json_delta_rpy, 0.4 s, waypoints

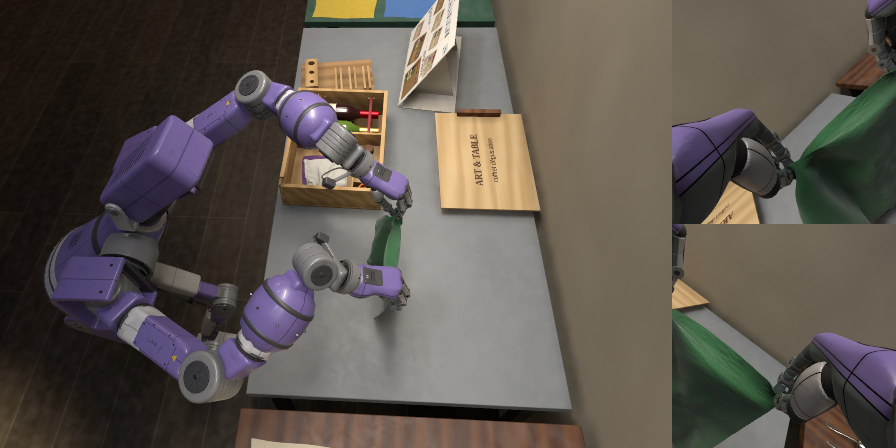R 686 -151 249, 22 3 -98, 97 11 22, 0, tips 17 44 122, 22 56 125, 4 54 125, -12 51 122. L 687 64 250, 18 -4 -98, -95 25 -19, 0, tips 15 -46 122, 22 -58 125, 4 -52 124, -13 -52 122. Base. Camera 655 -617 1202, -9 56 -83, 99 9 -4

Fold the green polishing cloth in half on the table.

{"right": {"position": {"x": 6.2, "y": 6.3, "z": 42.1}, "rotation": {"roll": -0.1, "pitch": -0.6, "yaw": -0.6}, "thumb": {"thumb_x": 0.6, "thumb_y": 13.6, "thumb_z": -6.2}, "index": {"index_x": -1.4, "index_y": -10.9, "index_z": -4.4}, "middle": {"middle_x": -0.2, "middle_y": -4.2, "middle_z": -2.6}, "ring": {"ring_x": 0.0, "ring_y": 0.4, "ring_z": 0.0}}, "left": {"position": {"x": 6.0, "y": 13.3, "z": 40.4}, "rotation": {"roll": -0.5, "pitch": -2.5, "yaw": 0.0}, "thumb": {"thumb_x": 2.1, "thumb_y": -12.7, "thumb_z": -5.8}, "index": {"index_x": -1.7, "index_y": 11.9, "index_z": -4.3}, "middle": {"middle_x": 0.0, "middle_y": 2.0, "middle_z": -1.0}, "ring": {"ring_x": 0.0, "ring_y": 1.0, "ring_z": 0.0}}, "base": {"forward": -0.1, "left": 0.0, "turn_left": 0.0}}
